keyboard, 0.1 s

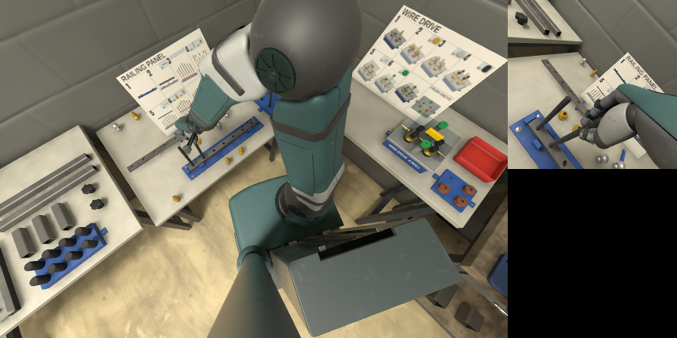R -230 609 358, 0 100 0, -80 0 60, 3, tips 16 36 125, 24 53 125, 6 54 125. Base. Camera 814, 0 93 36, 100 0 0

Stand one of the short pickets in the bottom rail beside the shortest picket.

> z2 thumb 0 -3 0 index 0 3 0 middle 0 3 0
